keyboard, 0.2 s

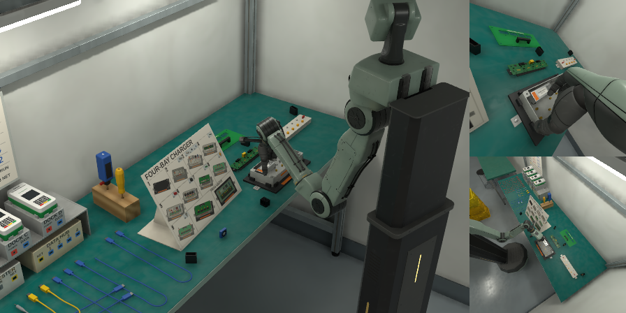R 128 1339 2080, 3 100 -2, 13 2 99, 47, tips 20 11 149, 20 101 150, 8 53 89, -14 48 79. Base. Camera 1428, 0 53 85, 100 0 0

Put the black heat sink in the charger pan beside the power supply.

> a2 r1 s37 k1 q14 x13 thumb 0 6 0 index 0 -6 0
